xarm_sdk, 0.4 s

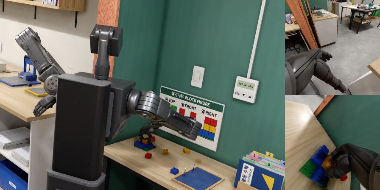R 570 -99 43, 22 -7 -97, 34 94 0, 31, tips 12 16 104, 20 59 105, 5 59 105, -9 36 47, -18 35 43. L 290 415 196, 42 40 -82, 85 -48 21, 81, tips 13 10 103, 18 -89 104, 3 -89 105, -11 -90 102, -24 -88 86. Base. Camera -1241 -542 790, 93 26 -25, 29 -95 12
right.set_servo_cartesian([570.4, -99.5, 43.2, 179.7, 13.4, 159.9])
right.set_gripper_position(325)
right.move_thumb(12.1, 15.7, 104.3)
right.move_index(20.4, 59.0, 105.0)
right.move_middle(5.4, 59.3, 104.9)
right.move_ring(-8.7, 36.0, 46.8)
right.move_little(-18.4, 35.5, 42.6)
left.set_servo_cartesian([289.7, 415.1, 196.0, 165.8, -32.7, 68.5])
left.set_gripper_position(850)
left.move_thumb(12.6, 10.3, 103.3)
left.move_index(17.8, -89.0, 104.3)
left.move_middle(3.3, -89.5, 105.3)
left.move_ring(-10.6, -90.1, 102.1)
left.move_little(-23.6, -87.9, 85.7)
base.move(0.0, 0.0, 0.0)

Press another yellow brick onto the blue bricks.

right.set_servo_cartesian([566.7, -114.8, 71.1, 178.0, 9.2, 153.5])
right.set_gripper_position(504)
right.move_thumb(12.1, 8.2, 104.3)
right.move_index(20.3, 69.1, 105.0)
right.move_middle(5.4, 68.6, 104.9)
right.move_ring(-8.6, 34.1, 51.0)
right.move_little(-18.0, 33.5, 46.6)
left.set_servo_cartesian([289.6, 415.1, 196.0, 165.8, -32.6, 68.5])
base.move(-0.1, -0.1, 0.0)
